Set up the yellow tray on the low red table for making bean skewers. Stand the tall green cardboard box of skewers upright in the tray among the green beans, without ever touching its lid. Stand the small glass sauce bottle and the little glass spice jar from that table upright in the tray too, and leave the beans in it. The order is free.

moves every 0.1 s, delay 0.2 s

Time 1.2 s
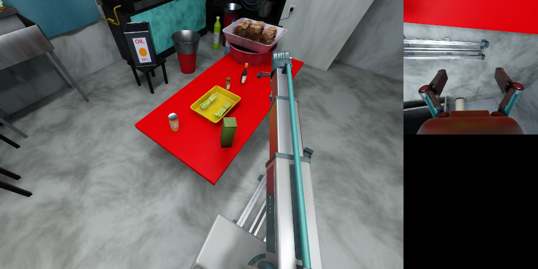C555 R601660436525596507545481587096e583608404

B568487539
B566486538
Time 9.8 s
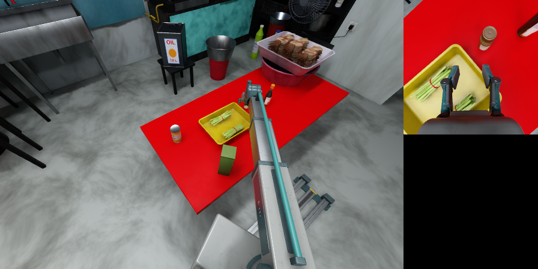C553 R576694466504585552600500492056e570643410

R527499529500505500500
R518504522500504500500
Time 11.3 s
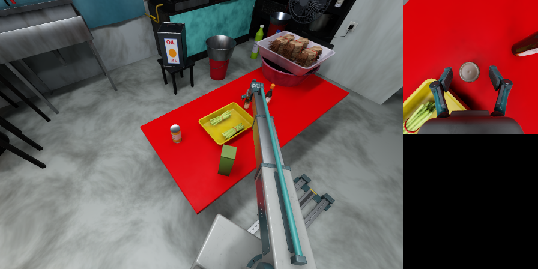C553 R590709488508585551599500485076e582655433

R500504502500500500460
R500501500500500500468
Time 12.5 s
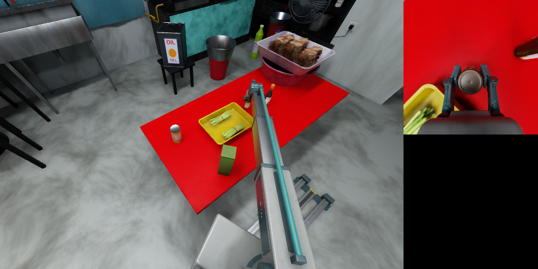C554 R590709489508585551599500485041e582658436

R478461460500497500500
R473471454
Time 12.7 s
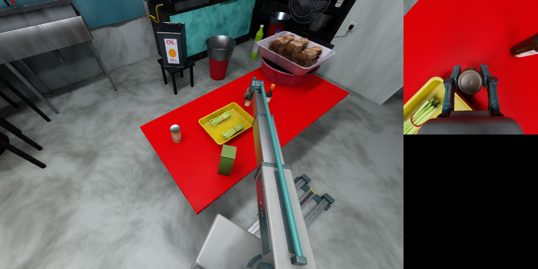C553 R588702486507585552599500486041e581651433

R469482450500497500500
R467492450
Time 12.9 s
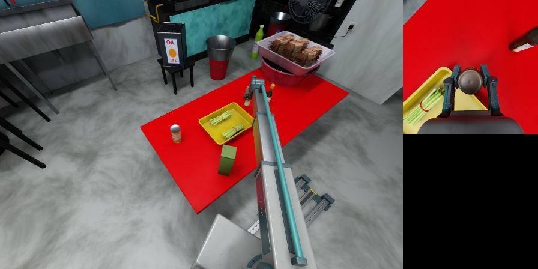C553 R585695479506585552599500488041e579645427

R467498452500498500500
R474506462500498500500
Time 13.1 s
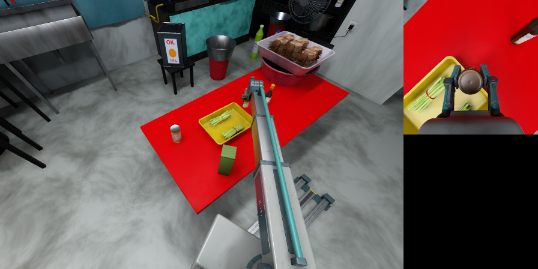C553 R579693471505585552599500489041e575642418

R481511473
R489511485
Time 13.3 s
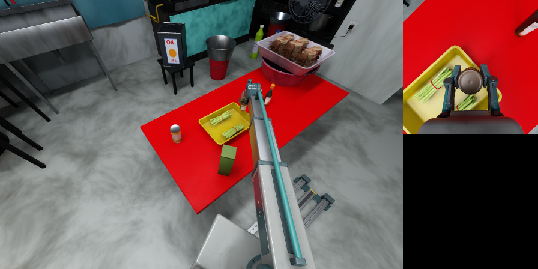C553 R574693463505585552599500490041e570641410

hold
hold
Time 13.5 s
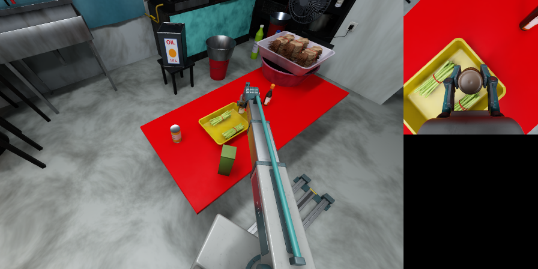C553 R571695458505585552600500491041e567642405

hold
hold
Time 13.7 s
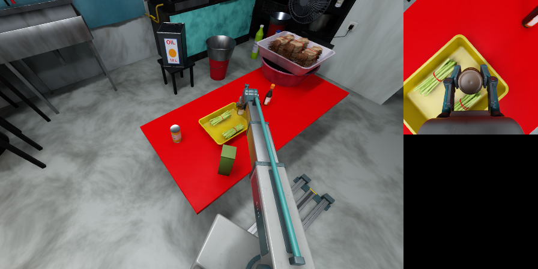C553 R570696457504585552600500491041e566644403

R500511500
R500523500
R500536500
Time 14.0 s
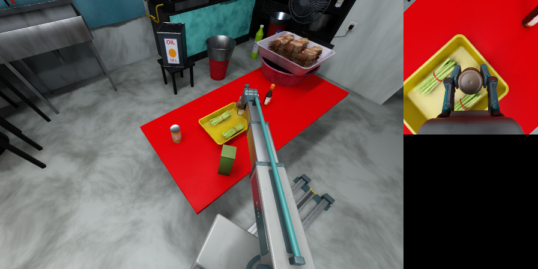C553 R570696457504585552600500491041e566644403

R500540500
R500536499
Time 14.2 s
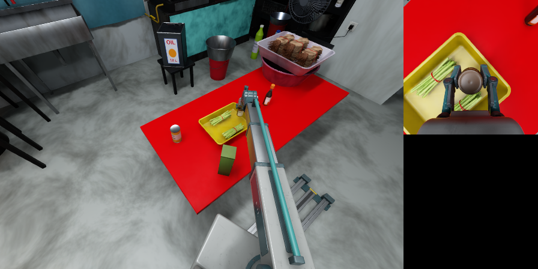C553 R570700457504585552600500491041e566647403

R500527499
R500516499
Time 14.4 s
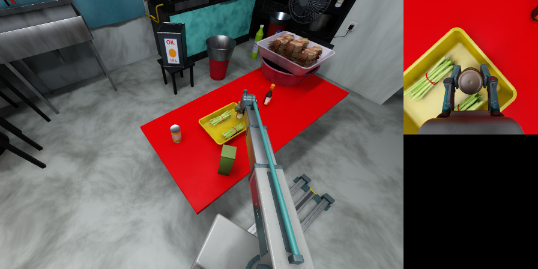C553 R570707457504585552600500491041e566652403

hold
R500502500
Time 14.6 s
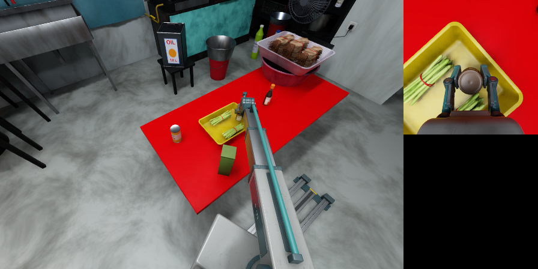C553 R570712457504585552600500491041e566657403

hold
hold
R500500500
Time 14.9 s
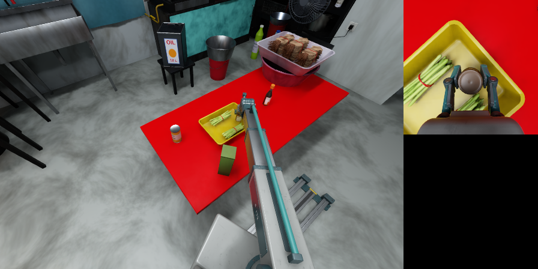C553 R570712457504585552600500491041e566658403

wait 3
R500500500500500500523
R500501500
hold
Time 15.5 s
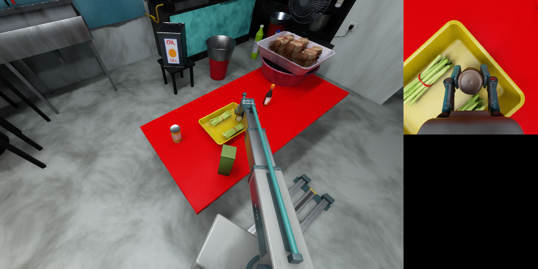C553 R570712457504585552600500491041e566658403

hold
hold
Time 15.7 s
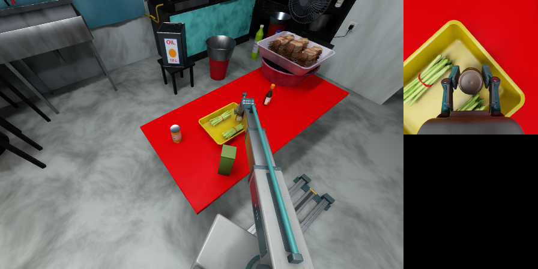C553 R570712457504585552600500491053e566658403

hold
hold
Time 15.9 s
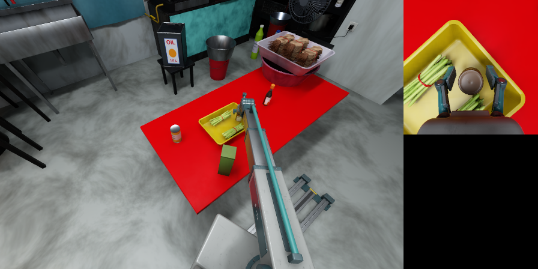C553 R570712457504585552600500491064e566659403

hold
R500489495
R499476492
R500459495500501500500
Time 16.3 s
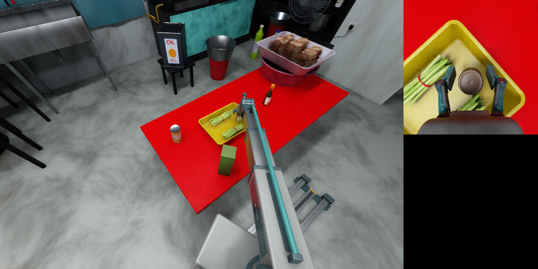C553 R570712457504585552600500491064e566659403

R503448503500502500503
R511445515500504500503
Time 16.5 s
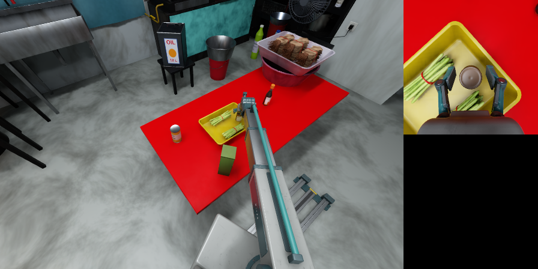C553 R570708456504585552600500491064e566656402

R521448524500504500503
R534457529500505500503
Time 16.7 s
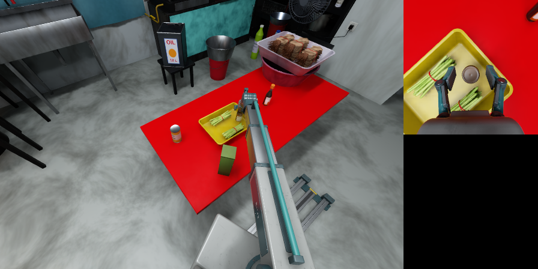C553 R571699456505585552599500490064e566649402

R545467530501505499500
R553475528501505499500
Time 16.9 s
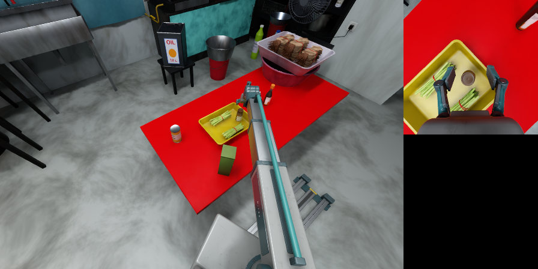C553 R574691461506585552599500487067e567641405

R558481525501505500500
R559484524500505500500
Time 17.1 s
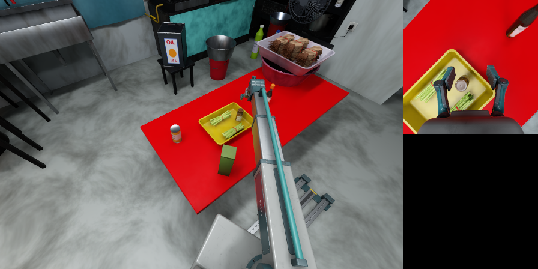C553 R582685466508585552599500484067e572636410

R560485523500505500500
R559484524500504500500
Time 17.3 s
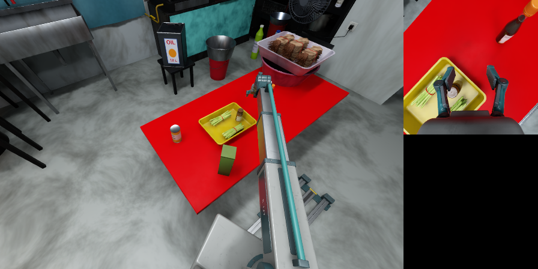C553 R592682470510585552598500481067e580633415

R559481524500504500500
R557480526501504500500
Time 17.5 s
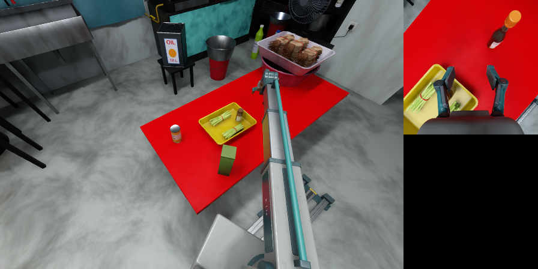C553 R599680473511585552598500479067e588631419

R554482527501505500500
R544489525500504499500
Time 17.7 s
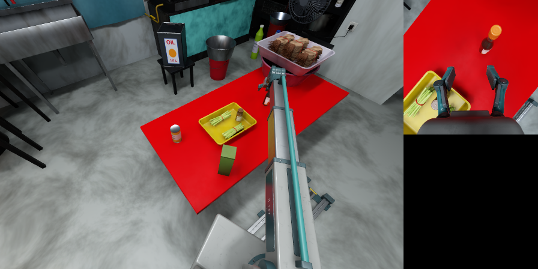C553 R611676478512585551597500477067e597628423

R533495521500504499500
R519499514
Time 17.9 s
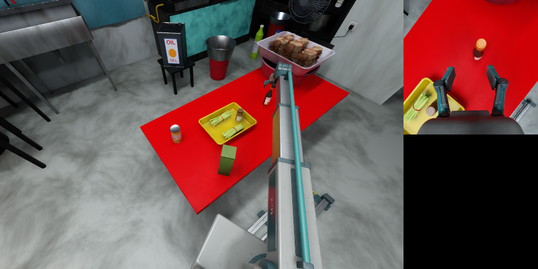C553 R620673482513585551597501474067e604625428

R509500507
hold
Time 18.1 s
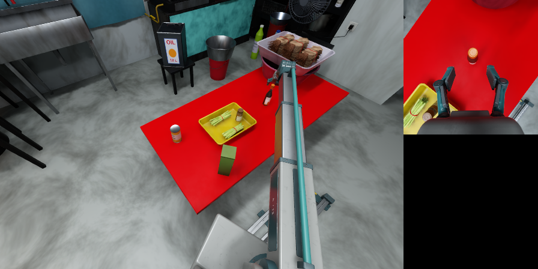C553 R626673486515585551596500472067e610624432

hold
hold
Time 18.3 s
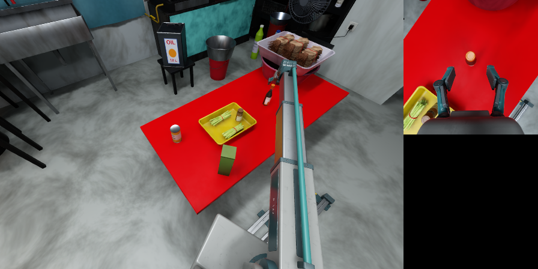C553 R627673487515585551596500472067e611624434

R502512507
R504524515
R507538523
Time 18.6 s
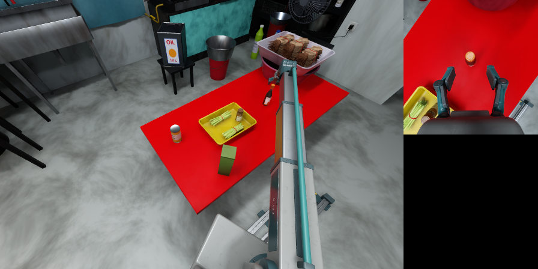C553 R627673487515585551596500471067e611624434

R508544526
R508540524
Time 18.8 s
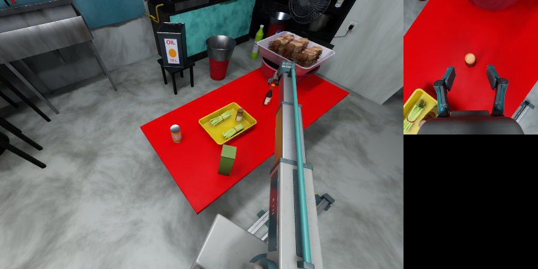C553 R628677489515585551596500471067e612627436

R506532519500500500460
R504520512500500500460
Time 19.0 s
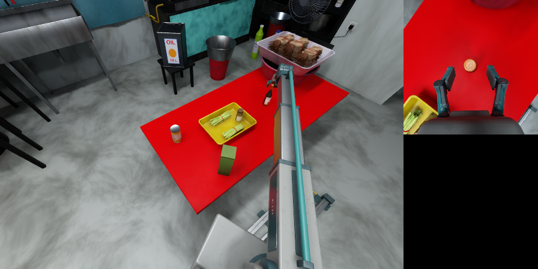C553 R629685494515585551596500471067e613633440

R502511506500500500460
R501504502500500500460
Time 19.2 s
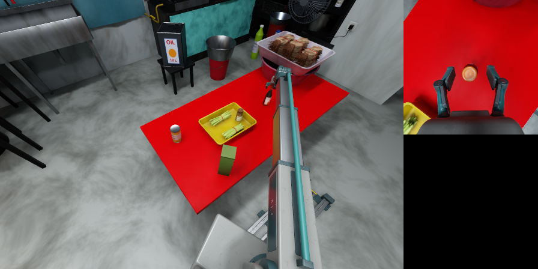C553 R630690497515585551596500471067e614639443

R500501501500500500462
R500500500
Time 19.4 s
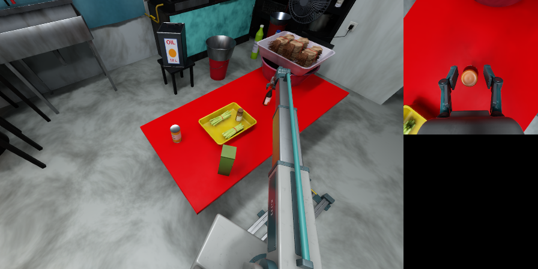C553 R631691498515585551596500471048e615641445

hold
hold
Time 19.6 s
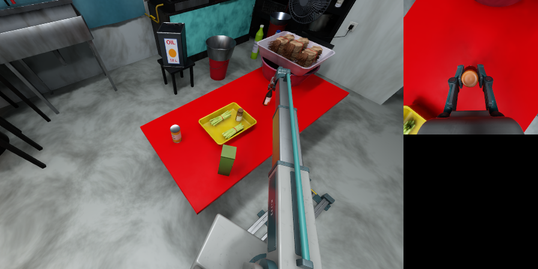C553 R631692498515585551596500471025e615641445

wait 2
R493490498500497500500
R484480496500493500500
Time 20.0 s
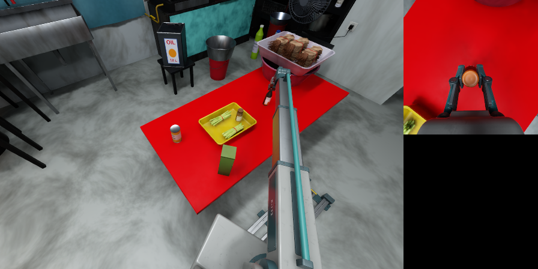C553 R631692498515585551596500471025e615641445

R468470491500490500500
R455467486500488500500
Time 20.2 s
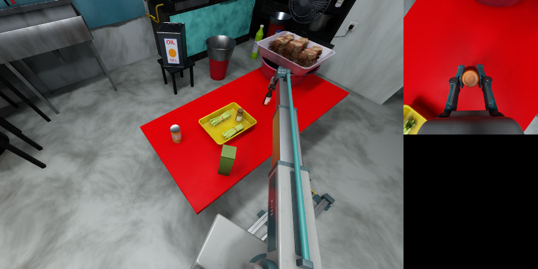C554 R630691498515585551596500473025e615641445

R444469483500487500500
R440474481500487500500
